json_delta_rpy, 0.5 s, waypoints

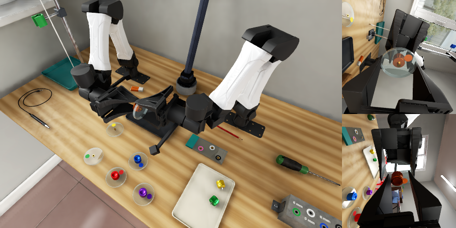R 338 -2 192, 0 100 1, -9 -1 100, 40. L 347 20 188, -1 -100 -1, 8 -1 100, 69. Camera 618 312 634, -53 -35 -77, -54 84 -1

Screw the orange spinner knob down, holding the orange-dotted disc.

{"right": {"position": {"x": 0.5, "y": 0.0, "z": -3.4}, "rotation": {"roll": -0.1, "pitch": -8.6, "yaw": -0.3}, "grip": 0.19}, "left": {"position": {"x": -1.7, "y": -0.5, "z": 1.9}, "rotation": {"roll": -0.2, "pitch": 7.7, "yaw": 0.1}, "grip": 0.78}}
